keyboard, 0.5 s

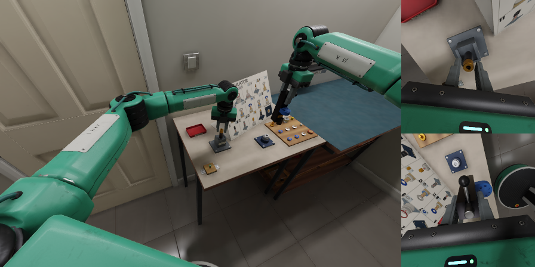R 338 318 545, 0 100 0, 23 0 -97, 32. L 104 506 571, -1 100 1, 99 1 -15, 26. Base. Camera 626, 0 68 73, 100 0 0

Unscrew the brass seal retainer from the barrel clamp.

R> x11 L> k1 e62
